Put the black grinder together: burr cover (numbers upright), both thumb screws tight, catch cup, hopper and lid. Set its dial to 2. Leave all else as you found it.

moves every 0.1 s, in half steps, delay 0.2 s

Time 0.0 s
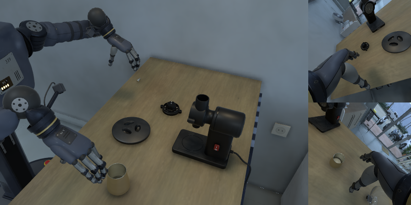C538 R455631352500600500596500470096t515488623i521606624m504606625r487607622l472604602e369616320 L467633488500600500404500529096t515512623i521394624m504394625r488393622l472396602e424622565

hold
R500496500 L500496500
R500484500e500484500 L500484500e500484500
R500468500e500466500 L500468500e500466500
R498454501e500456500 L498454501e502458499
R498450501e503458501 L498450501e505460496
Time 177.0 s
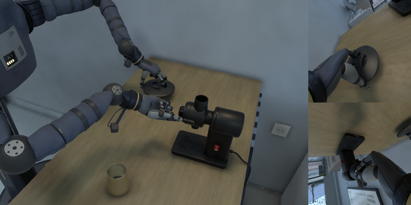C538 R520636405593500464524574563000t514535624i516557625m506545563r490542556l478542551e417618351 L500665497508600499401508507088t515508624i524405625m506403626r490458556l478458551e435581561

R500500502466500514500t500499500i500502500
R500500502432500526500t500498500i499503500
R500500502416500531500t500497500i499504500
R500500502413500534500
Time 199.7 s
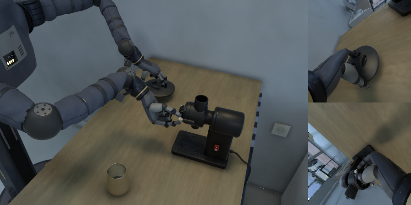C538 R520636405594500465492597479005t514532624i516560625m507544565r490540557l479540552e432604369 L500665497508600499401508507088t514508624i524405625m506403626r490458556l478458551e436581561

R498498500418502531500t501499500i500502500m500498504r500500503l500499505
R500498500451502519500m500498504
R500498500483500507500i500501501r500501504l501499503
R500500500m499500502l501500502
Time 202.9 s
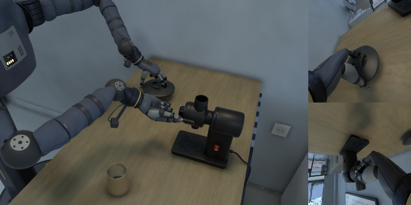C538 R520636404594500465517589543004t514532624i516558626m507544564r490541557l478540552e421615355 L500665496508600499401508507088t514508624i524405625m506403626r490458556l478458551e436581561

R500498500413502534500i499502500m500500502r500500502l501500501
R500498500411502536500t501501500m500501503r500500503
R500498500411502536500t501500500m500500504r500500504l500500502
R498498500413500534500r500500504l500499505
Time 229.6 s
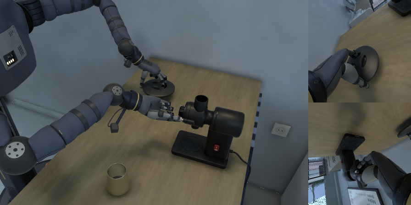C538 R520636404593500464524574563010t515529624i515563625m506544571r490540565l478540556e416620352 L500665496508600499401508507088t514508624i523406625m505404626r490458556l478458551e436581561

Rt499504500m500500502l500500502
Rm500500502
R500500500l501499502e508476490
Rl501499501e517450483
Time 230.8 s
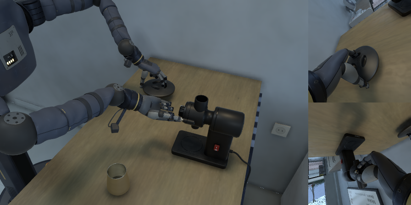C538 R520636405593500464525574563009t516529625i515564625m506544574r490540566l479539560e423597348 L500665497508600499401508507088t514508624i523406625m505404626r490458556l478458551e436581561

Re517434517
Re514432524
Re513434528
R500500500500498500500e512436532
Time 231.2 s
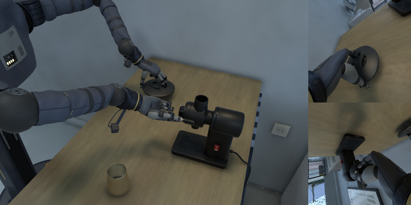C538 R520636405593500464524574563009t516529625i515564625m506544574r490540566l479539560e427583351 L500665497508600499401508507088t514508624i523406625m505404626r490458556l478458551e436581561

R500500498495490497500e502460514
R499500494486480492500
R497504492482472489500
R497504492484470489500
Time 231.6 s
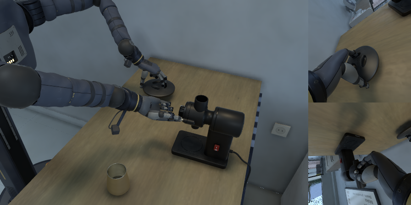C538 R520636405595497469523575562009t516529625i515564625m506544574r490540566l479539560e429572357 L500665497508600499401508507088t514508624i523406625m505404626r490458556l478458551e436581561

R499504494484472489500
R499502494481472487500
R499500494481470487500
R499502494482470489500
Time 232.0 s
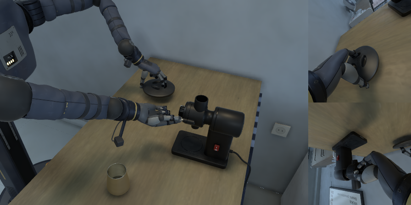C538 R520636404599486491517581556009t516529625i515564625m506544574r490540566l479539560e426574351 L500665496508600499401508507088t514508624i523406625m505404626r490458556l478458551e436581561

R501502494482472489500
R501500494483472487500
R501500494483470487500
R501502494484470489500
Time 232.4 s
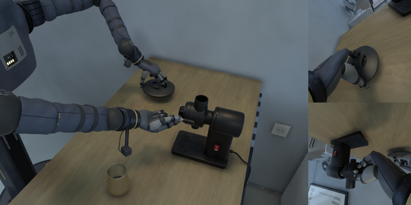C538 R520636404596477515513587547009t516529625i515564625m506544574r490540566l479539560e422579344 L500665496508600499401508507088t514508624i523406625m505404626r490458556l478458551e435581561

R501500496482472489500
R501500496481472487500
R501500494478474492500
R502502487475480496500
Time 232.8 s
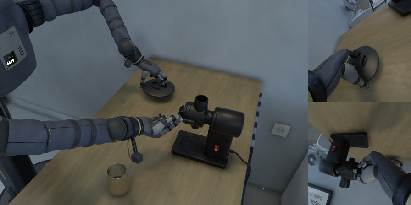C538 R520636404588473539512592538009t515529625i515564625m506544574r490540566l479539560e416589338 L500665497508600499401508507088t514508624i523406625m505404626r490458556l478458551e435581561

R502494498472486503500e511464502
R503496504469494510500e534398518
R503490504468500512500e545364539 Le502498500
R504492499466502512500e542368551
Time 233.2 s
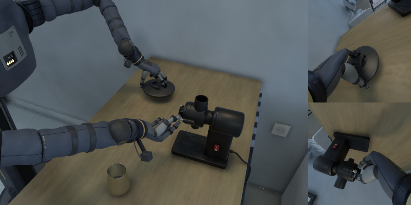C538 R520637403582482554508597521010t515529625i515564625m506544574r490540566l479539560e413595336 L500665496508600499401508507088t514508624i523406625m505404626r490458556l478458551e435581561

R503494495466500514500e533390559
R503492495468500514500e524416557
R503494495477502510500e513452536
hold
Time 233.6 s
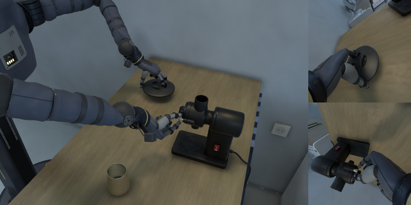C538 R521636403582503557499600496009t515529625i515564625m506544574r490540566l479539560e422569346 L500665497508600499401508507088t514508624i523406625m505404626r490458556l478458551e436581561

hold
hold
hold
hold
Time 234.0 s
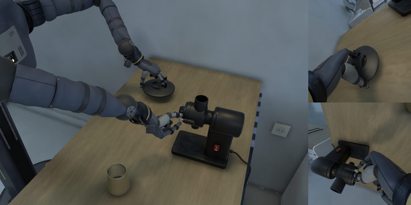C538 R521636403583510555495599489009t515529625i515564625m506544574r490540566l479539560e423563350 L500665497508600499401508507088t514508624i523406625m505404626r490458556l478458551e436581561

R498498500
hold
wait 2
R502500502
R505500503e502510498
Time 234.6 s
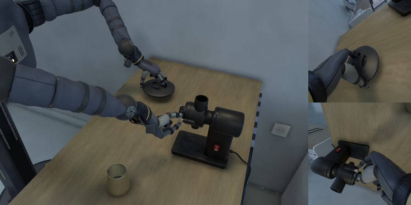C538 R521636403583510555495599489009t515529625i515564625m506544574r490540566l479539560e423562350 L500665497508600499401508507088t514508624i523406625m505404626r490458556l478458551e436581561

Re499510494
hold
hold
hold
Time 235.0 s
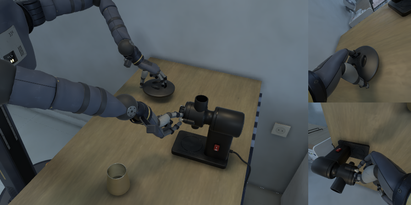C538 R521636403583510555496599490009t515529625i515564625m506544574r490540566l479539560e423564350 L500665497508600499401508507088t514508624i523406625m505404626r490458556l478458551e436581561

Rt500506500i501495500
hold
Rt500507500i501495500
Rt500508499i500495500
Rt500509499i500495500
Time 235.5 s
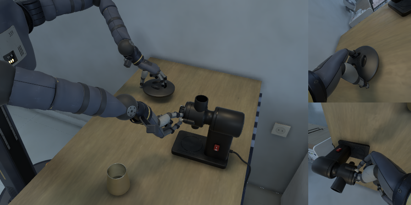C538 R521635403583509555496599490006t515531625i516560626m506544574r490540566l479539560e423564349 L500665496508600499401508507088t514508624i523406625m505404626r490458556l478458551e436581561

Rt500510499i500499500
Rt500510498
Rt501510497i501493498
Rt502521492i503481493m500500498r500500498l500500498
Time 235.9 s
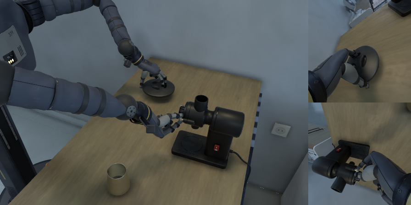C538 R521635403583509555496599490003t515533626i516558626m506544574r490540566l479539560e423564349 L500665496508600499401508507088t514508624i523406625m505404626r490458556l478458551e436581561

Rt504532486i506470486m500500497r500500497
Rt505540479i507464479m500500497l501500497
Rt505539480m500500497r500500497
Rm500500497r500500497l501501497
R503504504504500499500i507465479m500500497
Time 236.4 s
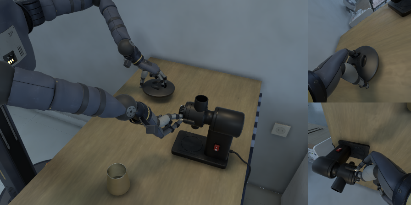C538 R521635403583509555496599490000t515537625i516556626m506544571r491540563l479539557e423564349 L500665496508600499401508507088t514508624i523406625m505404626r490458556l478458551e436581561

R503504504513500496500m500500497r500500497l500500498
R503506504519500493500m500500497l500500498
R503506504523498492500m500500497r499500497l500500498
R501506504523498492500
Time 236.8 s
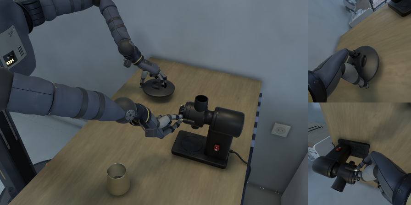C538 R521635403583503556498600496000t515537625i516556626m506544567r491540560l479540554e422566347 L500665497508600499401508507088t514508624i523406625m505404626r490458556l478458551e436581561

R501506504523500490500i507466480m500500497r500501498l500501498
R501504504523500490500
R503504506525500490500
R503502506525500490500t507539480i507467481m500501499r499501499l500501499
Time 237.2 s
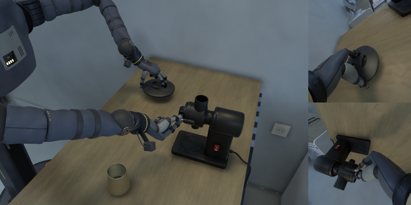C538 R521636403583489555504599513000t514535625i517554625m506544564r490541557l479540552e418581340 L500665496508600499401508507088t514508624i523406625m505404626r490458556l478458551e436581561

R503500506525500490500
R503500506524500488500
R503500506524500488500i506469482r500502499
R503498506519500491500
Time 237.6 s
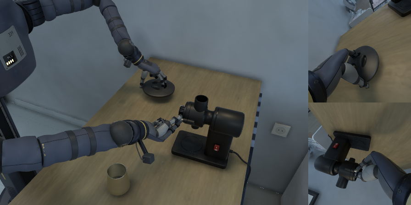C538 R521637403582475552510595530000t513534625i517553625m506545563r490542556l478542551e412602336 L500665496508600499401508507088t514508624i523406625m505404626r490458556l478458551e436581561

R503496504511500494500
hold
hold
Rt506533486i504477488
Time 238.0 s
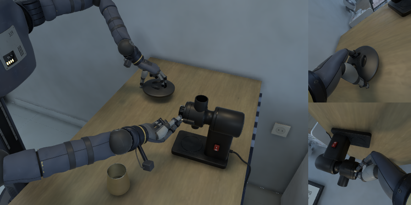C538 R521637403580466549514591540000t513533626i517553625m506545563r490543555l478542550e407616339 L500665496508600499401508507088t514508624i523406625m505404626r490458556l478458551e436581561

R501496504t502512497i501492497
R498496502t500499500i500501500
R496496503t500498500i500502500
Rt500497500i500503500
R499496504498500498500t500496500i499504500
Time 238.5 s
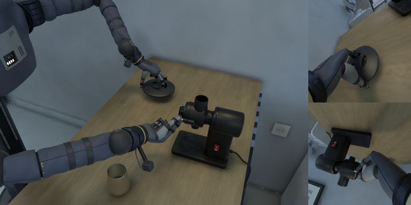C538 R521637403580466549514591540003t513532626i517554625m506545563r490543555l478542550e407617339 L500665496508600499401508507088t514508624i523406625m505404626r490458556l478458551e436581561

R499496504485500505500t501495499i498509500m500499505r500498504l501498502
R499494504472500511500t501498499i497511500m500499504r500499503l500498505
R502492498466500514500t501500499i498509501m500499507r500498507l500499504e543368490
R501494496464500515500t501502499i500502500m500500504r500499504l500499506e538374506
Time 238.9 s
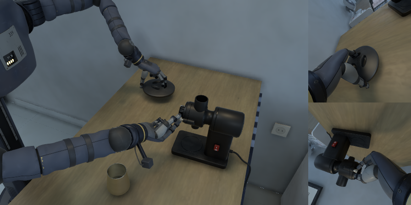C538 R521636404581471551513594533010t514528625i516560625m506544565r490542557l479540552e408612337 L500665496508600499401508507088t514508624i523406625m505404626r490458556l478458551e436581561

R501494496464500515500m500501504
R501494496466500514500i500498500m500500502r500500502l501500504e532398529 Le500500502
R502496498466502514500m500500502r500500502
R504494499468502514500m500500502r500500502
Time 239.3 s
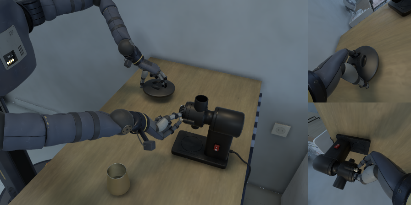C538 R521636403582493556503600507010t515529624i515565625m507544571r490541562l478539558e417586338 L500665497508600499401508507088t514508624i523406625m505404626r490458556l478458551e436581561

R504496499481502509500m500500502r500500502
R502500500492500503500
R500500500m500500502
hold
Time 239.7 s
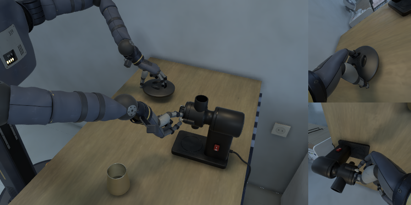C538 R522636403583510555496599489010t515529624i515565625m507544573r490541565l479539560e421573344 L500665497508600499401508507088t514508624i523406625m505404626r490458556l478458551e436581561

Rt500503500i500496500
Rt500504500
Rt500504500i501495500
Rt500504500i501495500
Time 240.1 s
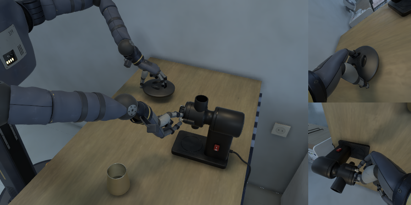C538 R522636403583510556496599489008t515530624i515563625m507544574r490541565l479539560e421573344 L500665496508600499401508507088t514508624i523406625m505404626r490458556l478458551e436581561

Rt500505500i501495500
Rt500505500i500495500
Rt500507500i500499500
Rt500508499
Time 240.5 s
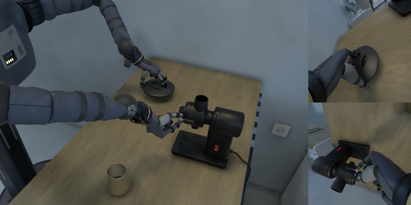C538 R521635403583510556496599489004t515532625i516558626m507544575r490541565l479539560e421573344 L500665496508600499401508507088t514508624i523406625m505404626r490458556l478458551e436581561

Rt500509499
Rt500511499
Rt501514496i502489497m500500499l500500499
Rt502525490i504477491m500500497r500500497l500500497
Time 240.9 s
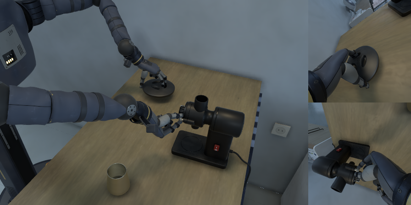C538 R521635403583509556496599489003t515534626i516559626m507544575r490541565l479539560e421573344 L500665496508600499401508507088t514508624i523406625m505404626r490458556l478458551e436581561

Rt504537481i506466482
Rt505539479i507464479m500500497r500500497
Rt505539479i508464479m500500497r500500497l501501498
R502504502502500502500t505538480m500500497l501501498
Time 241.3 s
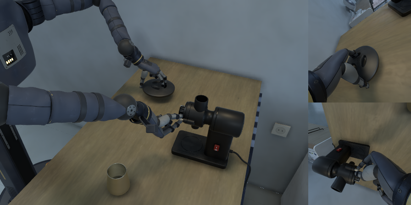C538 R521635403583509556496599489000t515536625i516557626m507544572r490541563l479540557e421573343 L500665496508600499401508507088t514508624i523406625m505404626r490458556l478458551e436581561

R502506502510502498500m500500497r500500497l501501498
R502508502517502495500m500500497r500500497l500500498
R502508502521502492500e489540484
R500508502521502492500m500500497r500501497l500500498e486554478
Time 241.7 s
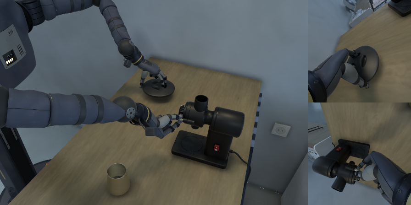C538 R521635403583505556498600495000t515537625i516556626m507544568r490541560l479541555e420574343 L500665497508600499401508507088t514508624i523406625m505404626r490458556l478458551e436581561

R500506502523500492500
R500506502525498490500t506540480i507467481m500500497l500501498
R501504504523500490500
R503504506523500490500i507468481m500501498r499501499
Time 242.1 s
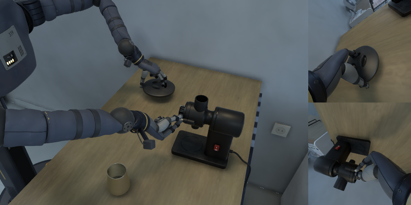C538 R521636403583491555504599511000t514535625i516554625m507544565r490541557l479541552e418583339 L500665496508600499401508507088t514508624i523406625m505404626r490458556l478458551e435581561

R503502506525500490500
R503502506525500490500
R503500504525500490500t508542479i506470483r500501500
R503500504522500488500
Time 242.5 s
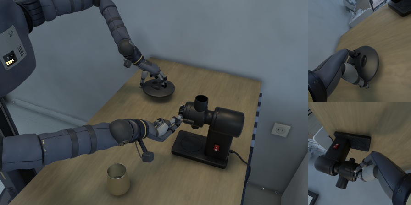C538 R521637403582476552510596528000t513533626i517552624m507545563r490542556l478541551e412600336 L500665496508600499401508507088t514508624i523406625m505404626r490458556l478458551e435581561

R503498504515502491500 Lt501480503m498508500
hold
hold
R500496502t507534486i504478489
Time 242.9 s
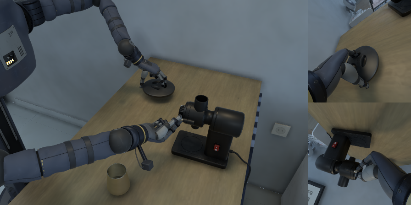C538 R521637403581467548514591539001t512533626i517552624m507545563r490543556l478541551e407616339 L500665496508600499401508507088t514508624i523406625m505404626r490458556l478458551e435581561

Rt502512497i501492497
R498498500t500499500i500501500
R496498501t500498500i500502500
Rt500497499i500504500
R498496502498498500500t500497499i499504500
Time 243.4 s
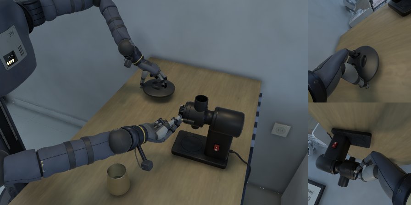C538 R521637403581466548515591539003t512531626i517553625m507545563r490543556l478541551e407617339 L500665497508600499401508507088t514508624i523406625m505404626r490458556l478458551e435581561

R498496502485498505500t501494499i498511500m500498503r500499502l500499501
R500494500471500509500t502497499i498513500m500499503r500498506l500498505
R500492500466500514500t502500500i498514501m500499507r500499504l500499504e541376489
R502494498466500516500t502503500i499507501m500500504r500499503l500499503
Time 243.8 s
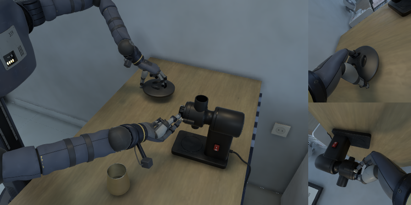C538 R521637403581471551513594533010t513526625i516559624m507544564r490542557l478541552e408613337 L500665496508600499401508507088t514508624i523406625m505404626r490458556l478458551e435581561

R502496498466500514500i500498501r500500502l501500502
R501494496466502514500m499499504
R502494498466502514500i500495500r500500502l501500502
R504494499468500514500r500500502l500500502
